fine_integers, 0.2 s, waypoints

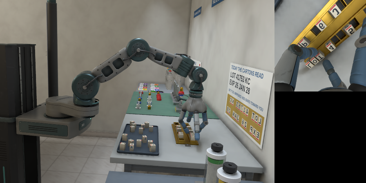R 683 40 50, 0 0 -100, 100 9 0, 26, tips 0 -23 158, 120 0 142, 0 22 158, -117 0 144. Base. Camera 570 -1082 437, -13 97 -19, 99 14 5
68279,4003,4986,21126,23232,-34,2560,0,-2267,15759,11978,0,14201,0,2192,15773,-11701,0,14377,0,0,0

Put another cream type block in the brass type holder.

67064,2756,6545,21150,23212,14,2643,0,-2328,15760,12283,0,13946,0,2268,15772,-12172,0,14017,0,0,3
